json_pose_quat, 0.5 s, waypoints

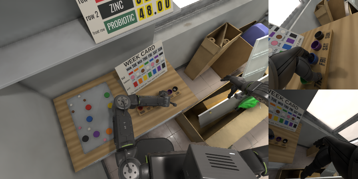R 419 -315 372, 0 0 -100, 100 0 0, 81, tips 13 -10 103, 18 89 104, 3 90 105, -11 90 102, -24 88 86. L 494 -52 42, -6 3 -100, -95 29 7, 28, tips 13 -11 104, 13 -67 106, 5 -36 62, -9 -34 56, -18 -33 50. Base. Camera 174 173 1009, 39 0 -92, -6 -100 -3
{"right": {"position": [0.419, -0.315, 0.372], "rotation": [0.001, -0.708, -0.707, 0.001], "gripper": 0.081, "thumb": [0.013, -0.010, 0.103], "index": [0.018, 0.089, 0.104], "middle": [0.003, 0.090, 0.105], "ring": [-0.011, 0.090, 0.102], "little": [-0.024, 0.088, 0.086]}, "left": {"position": [0.494, -0.052, 0.042], "rotation": [0.018, 0.594, -0.804, -0.029], "gripper": 0.028, "thumb": [0.013, -0.011, 0.104], "index": [0.013, -0.067, 0.106], "middle": [0.005, -0.036, 0.062], "ring": [-0.009, -0.034, 0.056], "little": [-0.018, -0.033, 0.050]}, "base": [0.000, 0.000, 0.000]}

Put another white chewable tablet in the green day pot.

{"left": {"position": [0.516, -0.059, 0.071], "rotation": [0.005, 0.595, -0.804, -0.008], "thumb": [0.013, -0.012, 0.104], "index": [0.013, -0.067, 0.105], "little": [-0.018, -0.033, 0.049]}}
